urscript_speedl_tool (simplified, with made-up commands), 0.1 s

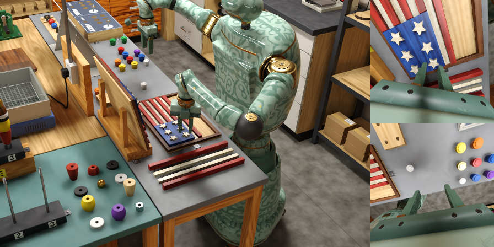R -142 941 1936, 0 100 0, -47 0 89, 60. L 34 1040 1451, 1 100 1, 99 -1 -10, 27. Base. Camera 1101, 2 57 82, 100 -3 0

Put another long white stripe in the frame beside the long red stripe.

right: speedl(in_tool([0.000, 0.000, 0.000, 0.00, 0.00, 0.00]), a=5)
right: rq_move(116)
left: speedl(in_tool([-0.122, 0.012, 0.006, -0.02, 0.03, 0.76]), a=5)
left: rq_move(193)
set_base([0.000, 0.000, 0.00])
